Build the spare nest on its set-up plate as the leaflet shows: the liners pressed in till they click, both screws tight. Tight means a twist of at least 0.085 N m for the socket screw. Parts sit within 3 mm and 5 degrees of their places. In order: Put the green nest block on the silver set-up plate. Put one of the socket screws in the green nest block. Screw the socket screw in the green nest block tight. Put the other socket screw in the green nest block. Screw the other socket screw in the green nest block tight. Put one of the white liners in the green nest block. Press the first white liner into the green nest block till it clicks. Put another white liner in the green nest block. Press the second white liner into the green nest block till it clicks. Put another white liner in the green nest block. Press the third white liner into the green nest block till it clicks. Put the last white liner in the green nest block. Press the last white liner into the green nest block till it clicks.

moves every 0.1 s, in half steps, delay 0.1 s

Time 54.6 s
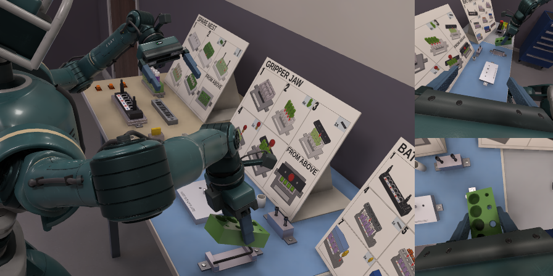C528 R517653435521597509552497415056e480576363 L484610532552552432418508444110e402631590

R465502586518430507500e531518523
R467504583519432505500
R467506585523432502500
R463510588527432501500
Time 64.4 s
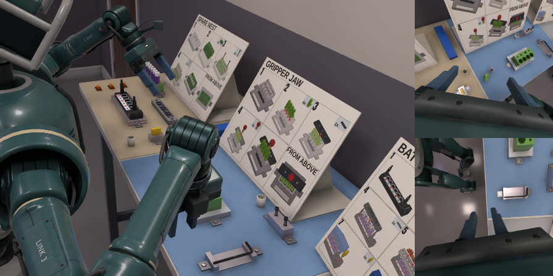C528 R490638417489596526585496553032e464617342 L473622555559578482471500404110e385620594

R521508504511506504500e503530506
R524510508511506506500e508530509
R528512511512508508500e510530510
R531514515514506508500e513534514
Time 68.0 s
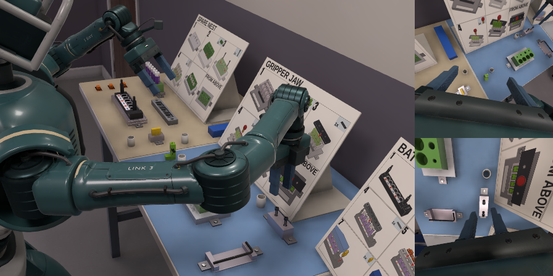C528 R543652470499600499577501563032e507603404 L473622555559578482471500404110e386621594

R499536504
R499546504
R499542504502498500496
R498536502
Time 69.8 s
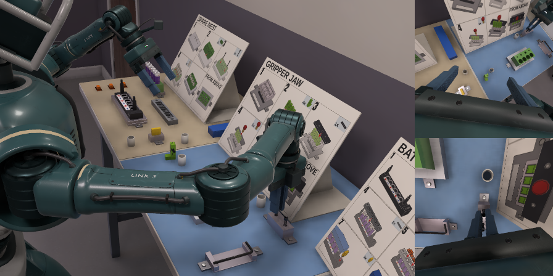C528 R543666471499600500577501564009e508610404 L473622555559578482471500404110e386621594

R492442503
R482446512
R455456531
R428468548
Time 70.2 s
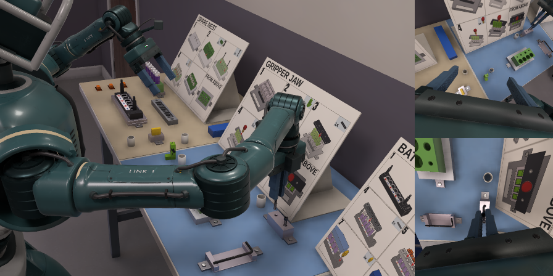C528 R541656472499600500577500564009e508605405 L473622555559578482471500404110e386621594

R415478556 L500500500
R411484557e500484535
R409492559e499486539
R407496560e497488549
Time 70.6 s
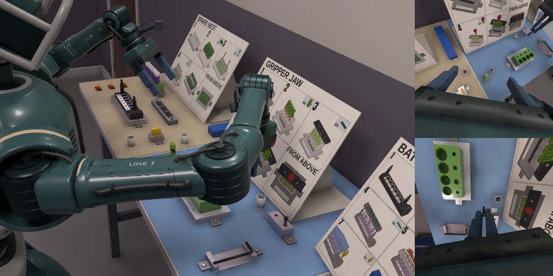C528 R524650484500600500577500564009e508602410 L473622555559578482471500404110e385620594

R407502560
R413506559
R431514547
R451520531
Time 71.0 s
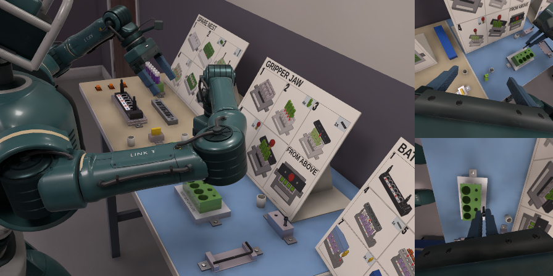C528 R505650496500600500577500564009e507600421 L473622555559579482471500404110e386621594

R476514515
R491504506
hold
R500500500
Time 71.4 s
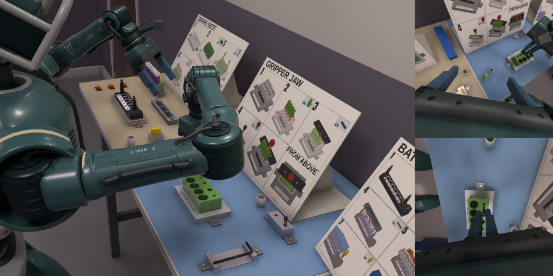C528 R498653501499600500577500564009e506601426 L473622555559578482471500404110e386621594

hold
R500504502
R501508504
R499512504
R499512504
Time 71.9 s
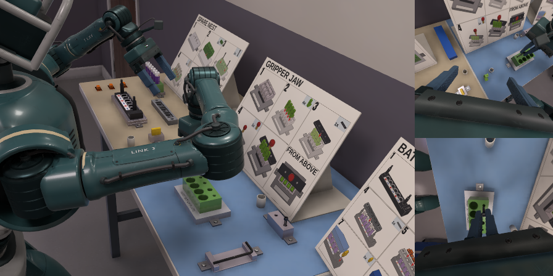C528 R498654501499600500577500564009e506601426 L473622555559578482471500404110e386621594

R500512502
R500512500
R500510500
R500510500
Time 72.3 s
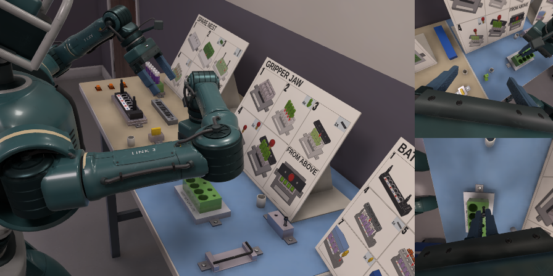C528 R498657502499600500577501564009e506603426 L473622555559578482471500404110e386621594

R500512500
R500512500
R500512500
R500512500
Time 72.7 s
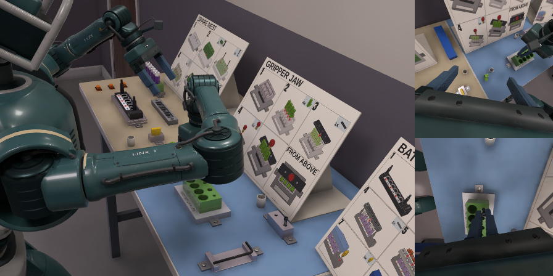C528 R498659502499600500577500564009e507604426 L473622555559578482471500404110e386621594

R500512500
R500512500
R500512500
R500510500
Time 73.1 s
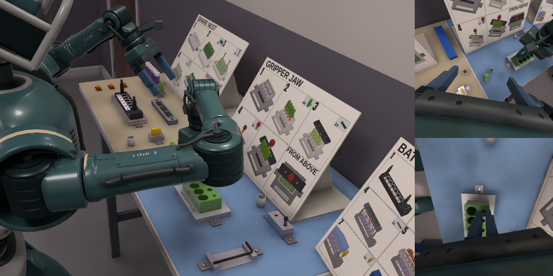C528 R498662502499600500577501564009e507605426 L473622555559578482471500404110e386621594

R500510500
R500512498
R500512498
R500500500
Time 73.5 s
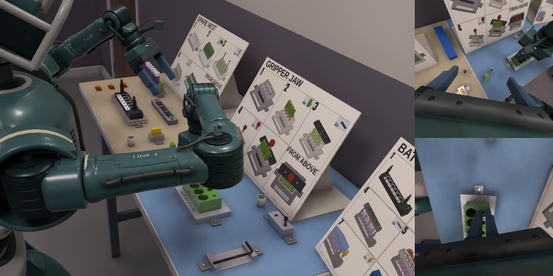C528 R498664502499600500577500564009e507606426 L473622555559578482471500404110e386621594

hold
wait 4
R500500500500542500500
R500500500498584500500
R500500500498602500500
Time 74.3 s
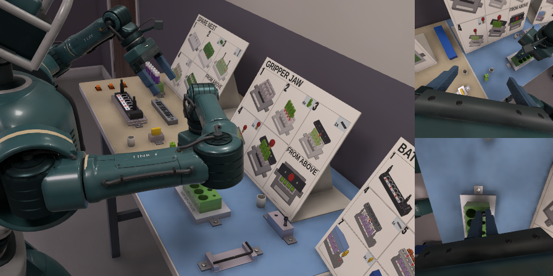C528 R498664502499600500584500555009e507606426 L473622555559578482471500404110e386621594

R500500500500600500500
R500500500500602500500
R500500500500602500500
R500500500500602500500
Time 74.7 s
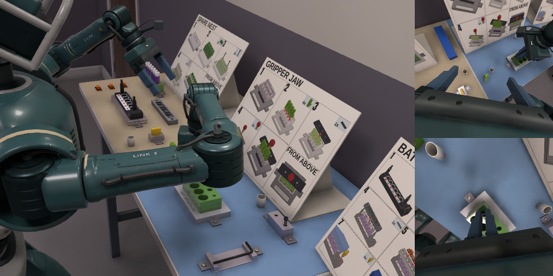C528 R498664502499600500599501484009e507606427 L473622555559578482471500404110e386621594

R500500500500600500500
R500500500500604500500
R500500500500604500500
R500500500500600500500e498488502
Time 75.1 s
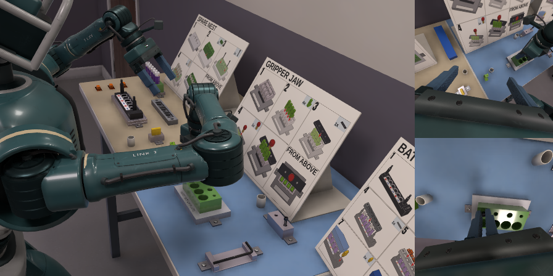C528 R498664502500600500560500420009e507605427 L473622555559578482471500404110e386621594

R500500500500602500500
R500498500500602502500
R500498500500602502500
R500498500500602500500
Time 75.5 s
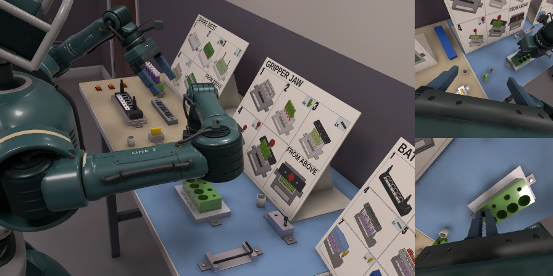C528 R498664502499600500489500401009e506603427 L473622555559578482471500404110e386621594

R500498500500604500500
R500498500500602500500
R500498500500594500500
R500498500500560500500
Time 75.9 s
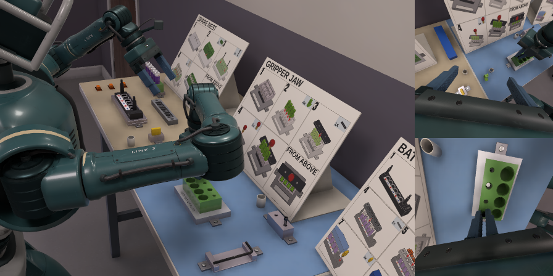C528 R498664502499600500424500435009e506602426 L473622555559578482471500404110e386621594

hold
hold
R500498500500500500500
R500498500500500500510
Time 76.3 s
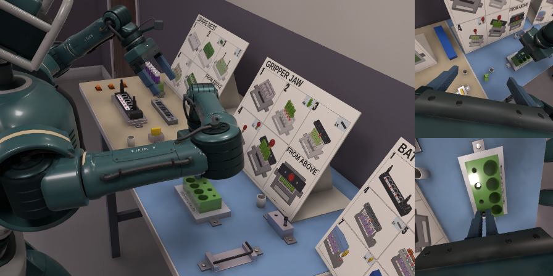C528 R498664502500600500410500457009e506602427 L473622555559578482471500404110e386621594

R500498500500500500508
hold
hold
R500502500500492500500
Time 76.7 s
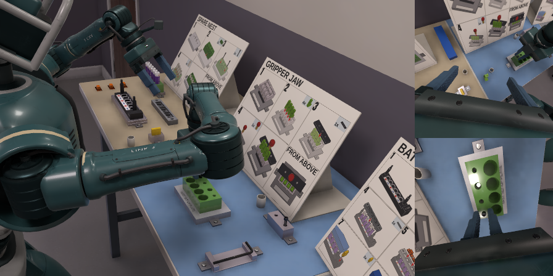C528 R498664502500600500410500457019e506602427 L473622555559578482471500404110e386621594

R500500500500454500500
R500500500500414500500
R500500500500394500500
R500502500500388500500
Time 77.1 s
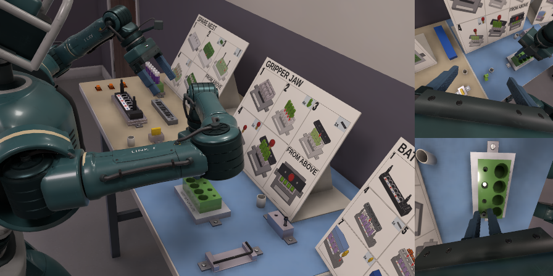C528 R498664502499600500428500431017e506603426 L473622555559578482471500404110e386621594

R500500500500388500500
R502500500500388498500
R500500500500388498500
R498500500500388500500e500500500
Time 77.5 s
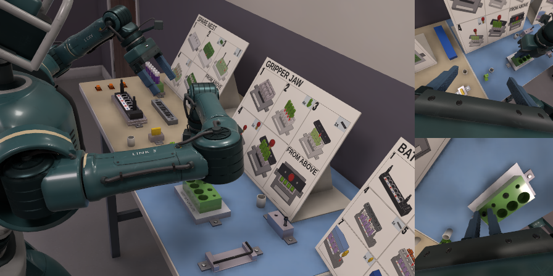C528 R498664502499600500501500400017e507604426 L473622555559578482471500404110e386621594

R500500500500390500500
R500500500500390500500
R500502500500390500500
R500500500502388500500
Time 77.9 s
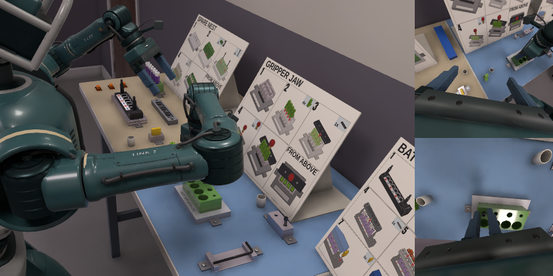C528 R498664502499600500574500432017e507605427 L473622555559578482471500404110e386621594

R500500500502388500500
R500500500500390500500
R500500500500388498500
R500500500500388500500
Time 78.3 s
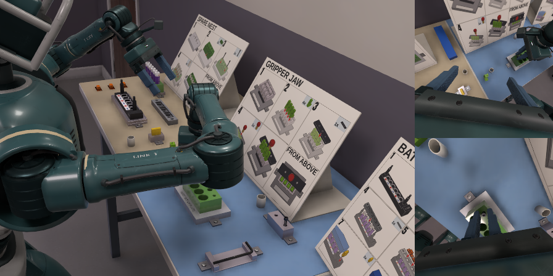C528 R498664502499600500600501508017e507606426 L473622555559578482471500404110e386621594

R500500500500390500500
R500500500500390500500
R500500500500388500500e500498500
R500500500500390500500
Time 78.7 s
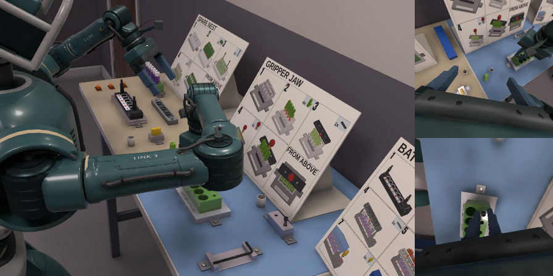C528 R498664502499600500561501579017e507608426 L473622555559578482471500404110e386621594

R500500500500388500500
R500500500500388500500
R500500500502388500500
R500500500502390500500
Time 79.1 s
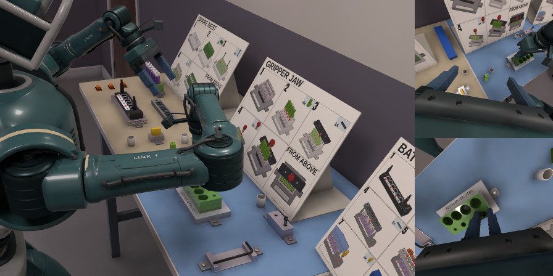C528 R498664502499600500484500599017e507608427 L473622555559578482471500404110e385620594

R500500500500388498500
R502500500500388498500
R500500500500390500500
R500500500500396500500
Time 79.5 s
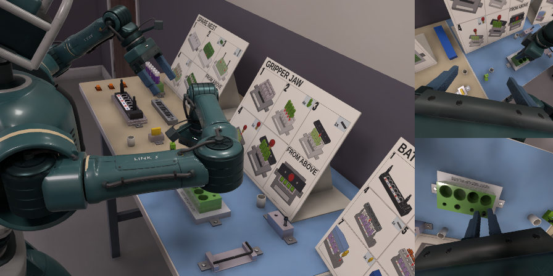C528 R498664502500600500417500556017e507609426 L473622555559578482471500404110e385620594

R500500500500434500500
R500500500500474500500
hold
R500500500500500500483
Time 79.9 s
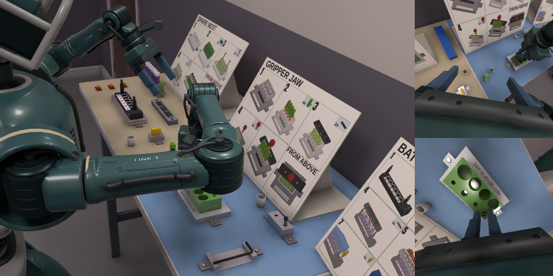C528 R498664502499600500400499509017e507609426 L473622555559578482471500404110e385620594

hold
hold
hold
R500500500500508500500
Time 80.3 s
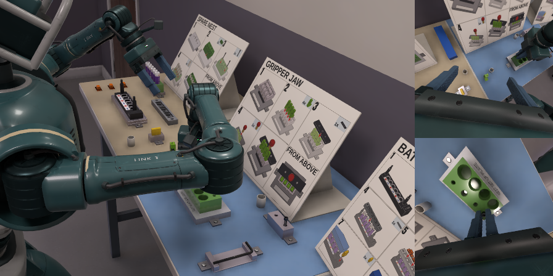C528 R498664502499600500400499509009e507609426 L473622555559578482471500404110e385620594

R500500500500546500500
R500500500500588500500
R500500500500608500500e500488498
R500500500500612500500
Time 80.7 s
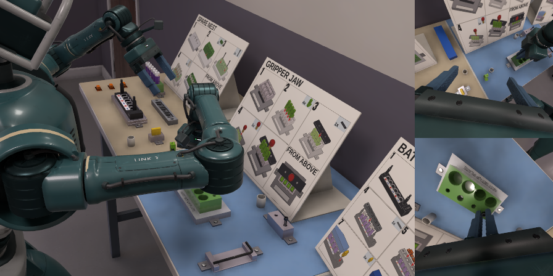C528 R498664502499600500408499540009e507609426 L473622555559578482471500404110e385620594

R500500500500612500500
R502500500500612500500
R502500500500612500500
R502500500500612502500
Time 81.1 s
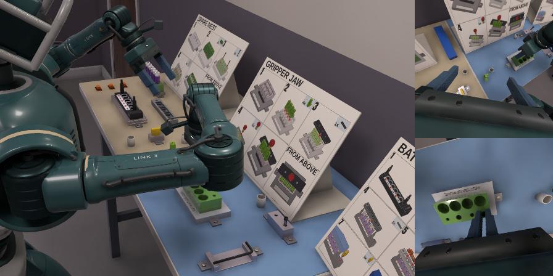C528 R498664502500600500467500594009e507607426 L473622555559578482471500404110e386621594

R500500500500610502500
R500500500500612500500
R502500500498610500500
R502500500500614500500
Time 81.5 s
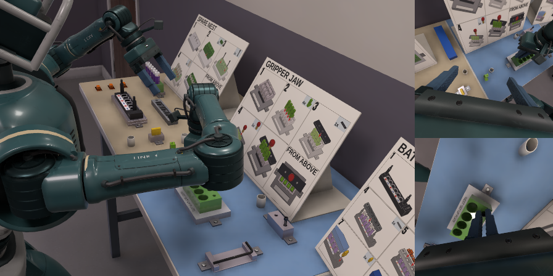C528 R498664502499600500546500589009e507607426 L473622555559578482471500404110e386621594

R502500500500612500500
R500500500500612500500
R500500500500610500500
R500500500500612500500
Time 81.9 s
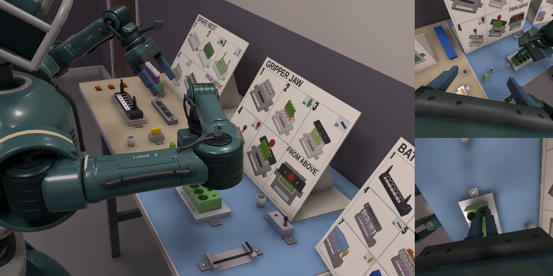C528 R498664502499600500597501526009e507607426 L473622555559578482471500404110e386621594

R500498500500610500500e500488498
R500498500500610500500
R500498500500610502500
R500498500500612502500
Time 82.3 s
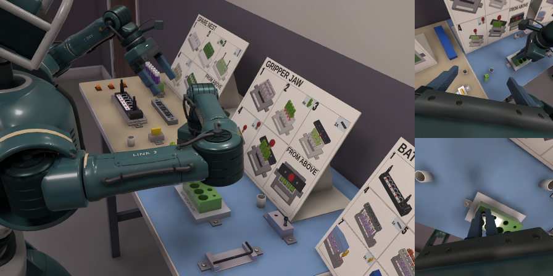C528 R498664502500600500585500447009e507605426 L473622555559578482471500404110e385620594

R500498500500612500500
R500498500498612500500
R500498500500612500500
R500498500500612500500
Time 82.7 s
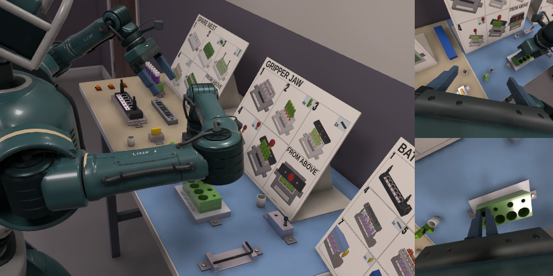C528 R498664502499600500519500402009e507604426 L473622555559579482471500404110e385620594

R500498500500612502500e498490502
R500498500500610502500
R500498500500612500500
R500498500500604500500
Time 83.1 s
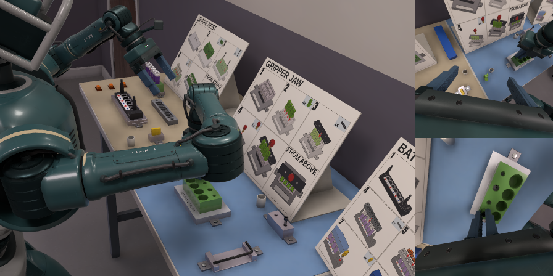C528 R498664502499600500441500419009e506603426 L473622555559579482471500404110e386621594

R500498500500566500500
R500498500500526500500
hold
hold
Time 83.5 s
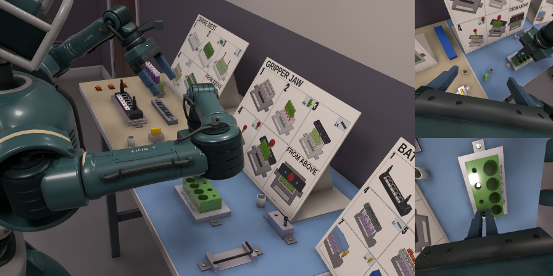C528 R498664501500600500409500458009e506602426 L473622555559578482471500404110e386621594

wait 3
R500496502
hold
hold
R500496500500500500510
R500496500500500500508
hold
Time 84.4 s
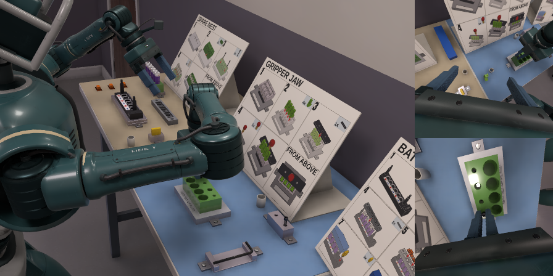C528 R498664502500600500409500458014e506602427 L473622555559578482471500404110e386621594

hold
R500502500500474500500
R500500500500432500500
R500500500500402500500
